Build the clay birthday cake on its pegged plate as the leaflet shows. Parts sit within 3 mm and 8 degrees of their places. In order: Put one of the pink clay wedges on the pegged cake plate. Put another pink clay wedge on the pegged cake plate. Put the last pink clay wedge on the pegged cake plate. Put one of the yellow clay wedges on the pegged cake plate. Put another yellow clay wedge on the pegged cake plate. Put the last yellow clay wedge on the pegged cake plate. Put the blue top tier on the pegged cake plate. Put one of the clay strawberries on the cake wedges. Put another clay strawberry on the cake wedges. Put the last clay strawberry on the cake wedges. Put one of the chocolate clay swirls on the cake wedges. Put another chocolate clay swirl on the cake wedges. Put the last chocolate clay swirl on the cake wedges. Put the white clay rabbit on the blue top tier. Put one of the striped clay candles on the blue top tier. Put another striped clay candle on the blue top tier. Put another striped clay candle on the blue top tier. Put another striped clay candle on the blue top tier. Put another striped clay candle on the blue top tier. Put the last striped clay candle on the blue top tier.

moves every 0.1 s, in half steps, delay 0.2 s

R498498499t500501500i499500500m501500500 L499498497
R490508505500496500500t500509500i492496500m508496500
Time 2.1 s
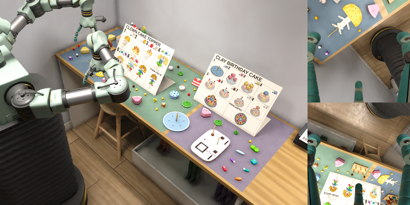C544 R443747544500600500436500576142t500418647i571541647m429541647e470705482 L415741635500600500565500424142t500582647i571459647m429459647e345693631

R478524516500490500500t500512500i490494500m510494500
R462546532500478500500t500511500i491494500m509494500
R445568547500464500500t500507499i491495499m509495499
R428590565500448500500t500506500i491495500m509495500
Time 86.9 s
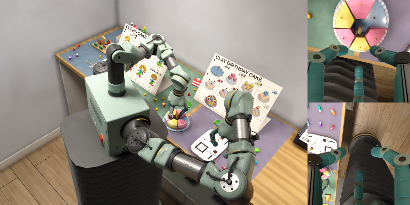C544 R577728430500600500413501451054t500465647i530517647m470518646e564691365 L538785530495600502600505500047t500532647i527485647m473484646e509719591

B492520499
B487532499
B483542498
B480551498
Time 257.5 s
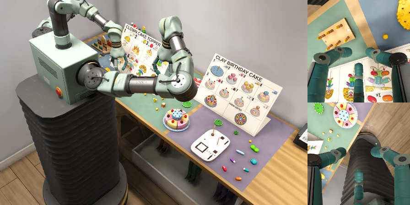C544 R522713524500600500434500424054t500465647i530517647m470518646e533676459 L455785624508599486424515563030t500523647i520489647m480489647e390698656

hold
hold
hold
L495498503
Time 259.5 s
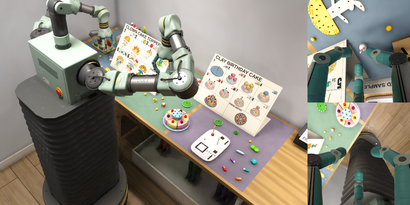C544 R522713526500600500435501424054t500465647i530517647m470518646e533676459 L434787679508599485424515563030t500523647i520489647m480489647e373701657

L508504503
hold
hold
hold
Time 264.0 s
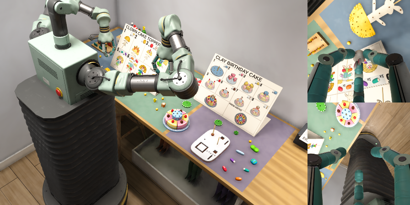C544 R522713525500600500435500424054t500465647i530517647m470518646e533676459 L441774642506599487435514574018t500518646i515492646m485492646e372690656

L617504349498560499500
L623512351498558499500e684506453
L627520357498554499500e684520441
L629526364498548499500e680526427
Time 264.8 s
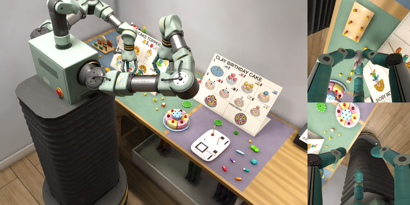C544 R522713525500600500435500424054t500465647i530517647m470518646e533676459 L478778601497599485480514597018t500518646i514492646m485491646e422694642

L575512432
L559504448
L538500466
hold
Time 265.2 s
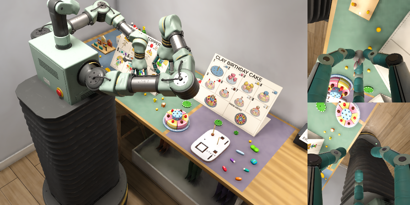C544 R522713525500600500435501424054t500465647i530517647m470518646e533676460 L491781589498599485481515597018t500518646i514492646m485491646e435697632

hold
hold
hold
hold
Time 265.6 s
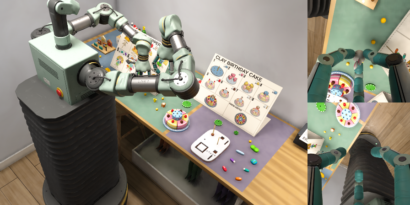C544 R522713525500600500435501424054t500465647i530517647m470518646e533676460 L494781587498599485481515597018t500518646i514492646m485491646e438698630

Lt500491496i490506495m510507495
B500495500
B500486500
B500474500
B500464499
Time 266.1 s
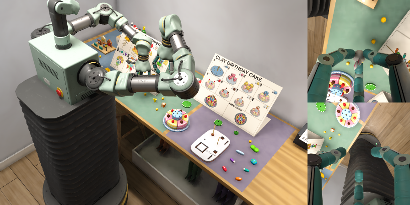C544 R523713525501600500435500424054t500465647i530517647m470518646e535676458 L494781586498599484482515597018t500518646i514492646m485492646e439698628

B500455499
B499448498
B499442498
B499438498
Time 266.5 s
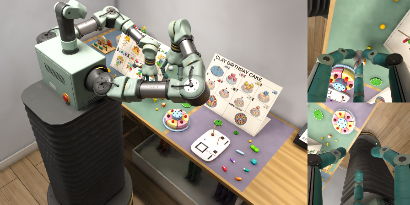C544 R536713512500600500435500424054t500465647i530517647m470518646e547676446 L507781574498599485482515597018t500518646i514492646m485492646e452698617

B500437499
B500437499
B500440498
B500444498
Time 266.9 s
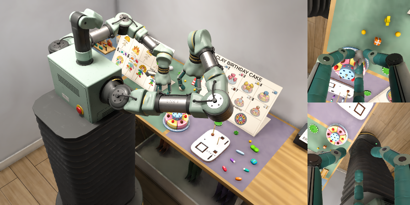C544 R554713494500600501435501424054t500465647i530517647m470518646e564676429 L526781556498599485482515597018t500518646i514492646m485492646e470698600

B500451499
B500458499
B499468499
B500478499
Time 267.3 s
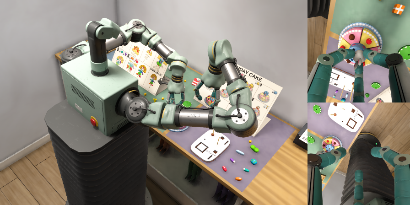C544 R569713480500600501435501424054t500465647i530517647m470518646e579676415 L541781542498599485483515597018t500518646i514492646m485492646e485698586

B500489500
hold
hold
hold
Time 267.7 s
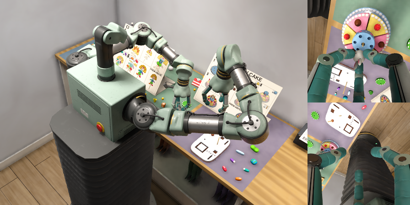C544 R573713475500600501434501424054t500465647i530517647m470518646e583676411 L545781538498599485483515597018t500518646i514492646m485492646e489698582

hold
hold
hold
hold
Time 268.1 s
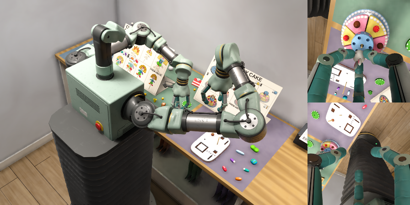C544 R573713476500600500434501424054t500465647i530517647m470518646e583676410 L545781538498599485483515597018t500518646i514492646m485492646e489698581

hold
hold
hold
hold
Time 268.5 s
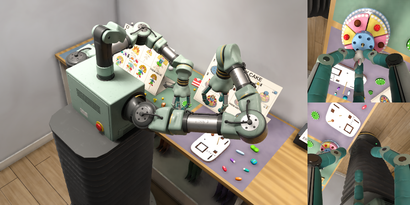C544 R573713476500600500434501425054t500465647i530517647m470518646e583676410 L545781538498599485483515597018t500518646i514492646m485492646e489698581

hold
L493510502501506498500
L490524505499512496500
L489536507500514494500
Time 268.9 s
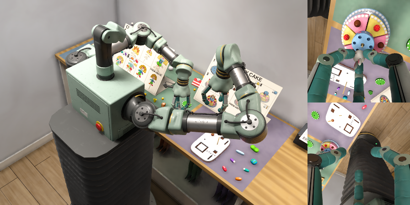C544 R573713476500600501434501424054t500465647i530517647m470518646e583676410 L545781538498599485483515597018t500518646i514492646m485492646e489698581

L492538506
L495532503
L496524501
L498514499
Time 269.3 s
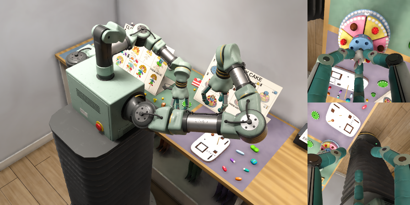C544 R573713476500600500434501424054t500465647i530517647m470518646e583676410 L544787539499599485489515598018t500518646i514492646m485492646e489702582

L499508497500500500500
Li491507496
hold
hold
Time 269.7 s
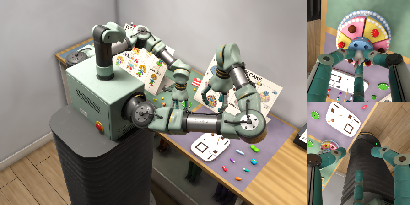C544 R573713476500600500434501424054t500465647i530517647m470518646e583676410 L544789539499599485489515598018t500518646i515492646m485492646e489703582

Lt500495498i495503498m505503498
Lt500499500i499500500m499500500
Lt500501500i501499500m499499500
Lt500502500i502498500m498499500
Lt500503499i503498499m497498499
Lt500504500i504497500m496498500
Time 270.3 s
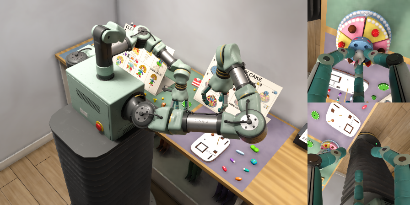C544 R573713476500600500434501424054t500465647i530517647m470518646e583676410 L544789539499599485489515598022t500520647i516492647m484491647e489703582

Lt500504500i504497500m496498500
L496498501t500502500i502498500
Lm499499500
hold
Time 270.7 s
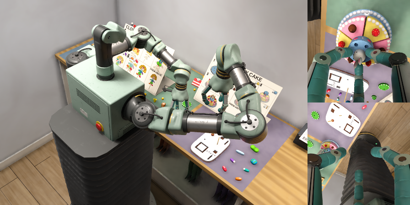C544 R573713476500600501434501425054t500465647i530517647m470518646e583676410 L544789539499599485489515598031t500524647i520489647m480489646e489703582

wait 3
Lt500495500i495503500m504502500
hold
Lt500495500i495503500m504502500
Lt500495500i495503500m504502500
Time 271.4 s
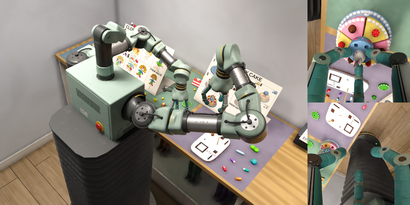C544 R573713476500600500434501424054t500465647i530517647m470518646e583676410 L544789539499599485489515598025t500521647i517490647m482490647e489703582

Lt500501500i499500500m504502500
Lt500501499m504503500
Lt500496499i495503498m502502499
Lt500493498i493504497m504502497
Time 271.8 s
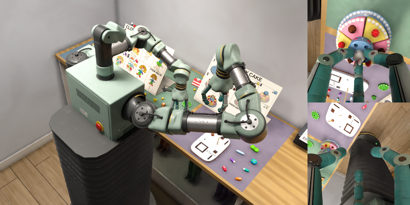C544 R573713476500600500434501424054t500465647i530517647m470518646e583676410 L544789539499599485489515598022t500521647i516490647m485491647e489703582

hold
Lt500495498
hold
hold
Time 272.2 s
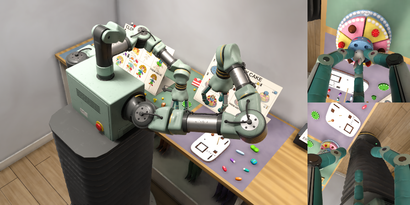C544 R573713476500600500434501424054t500465647i530517647m470518646e583676410 L544789539499599485489515598020t500519647i515490647m485491646e489703582

L498498499500496500500
L498498499500490500500
L498498499500486500500
L496496499500486500500
hold
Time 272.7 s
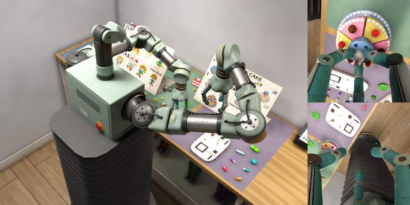C544 R573713476500600500434501424054t500465647i530517647m470518646e583676410 L544789539499599485487515598020t500519647i515490647m485491646e489703582

L496496499500494500500
hold
L498498499
hold
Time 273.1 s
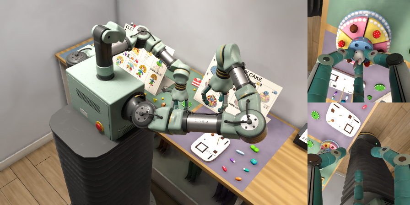C544 R573713476500600500434501424054t500465647i530517647m470518646e583676410 L544789539500599485482515597020t500519647i515490647m485491646e489703582

hold
Lt500496499i496503498m503501499
Lt500499500i499501500m501500500
Lt500501500i501500500m499500500
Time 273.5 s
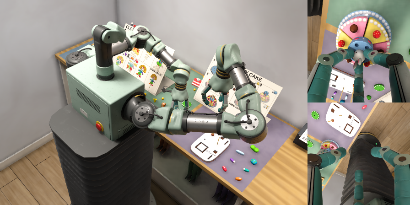C544 R573713476500600500434501424054t500465647i530517647m470518646e583676410 L544789539500599485481515597020t500519647i515490647m485491646e489703582

Lt500502500i502499500m498499500
Lt500503500i503498500m497498500
Lt500504500i504498500m496498500
Li504498499m497498500
